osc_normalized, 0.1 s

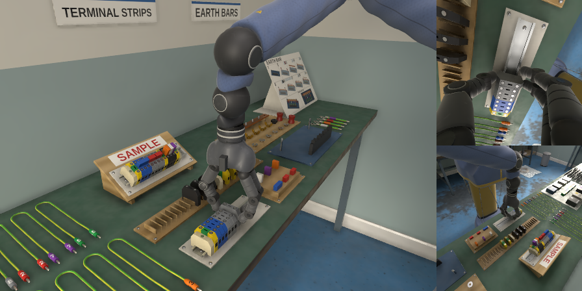R 567 -151 46, -2 0 -100, -95 -30 2, 47, tips 0 -35 177, 15 31 178, -15 37 178. Camera 203 308 473, 60 -68 -41, -75 -66 1

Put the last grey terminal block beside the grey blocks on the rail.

[0.001, 0.006, -0.018, 0.000, 0.000, 0.000, 0.61, 0.000, 0.018, 0.001, 0.000, -0.009, 0.002, 0.000, -0.013, 0.000]
